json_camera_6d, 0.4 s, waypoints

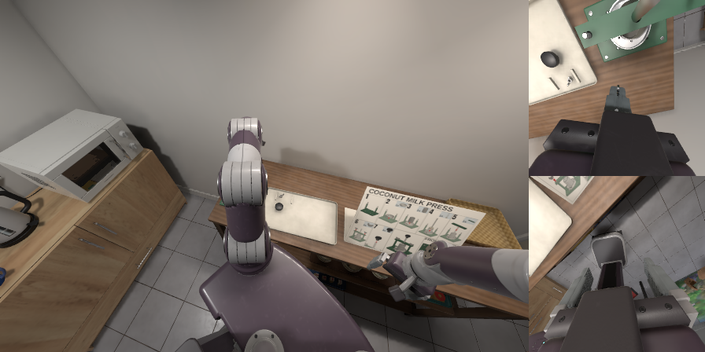R 373 310 531, 0 61 79, 68 58 -45, 94. L -58 -24 922, 1 62 79, -70 -56 44, 3. Base. Head 47 52. Camera 874, 0 -61 -79
{"right": {"position": [0.373, 0.310, 0.531], "rotation": [0.731, -0.537, 0.420, 0.682, 0.577, -0.449], "gripper": 0.094}, "left": {"position": [-0.058, -0.024, 0.922], "rotation": [-0.714, 0.555, -0.428, -0.701, -0.558, 0.444], "gripper": 0.003}, "base": [0.000, 0.000, 0.000], "head": [0.821, 0.909]}

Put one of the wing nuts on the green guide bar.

{"right": {"position": [0.374, 0.311, 0.531], "rotation": [0.732, -0.538, 0.419, 0.682, 0.577, -0.449], "gripper": 0.094}, "left": {"position": [-0.158, -0.013, 0.888], "rotation": [-0.589, 0.637, -0.498, -0.808, -0.465, 0.362], "gripper": 0.001}, "base": [0.000, 0.000, 0.000], "head": [0.820, 0.909]}
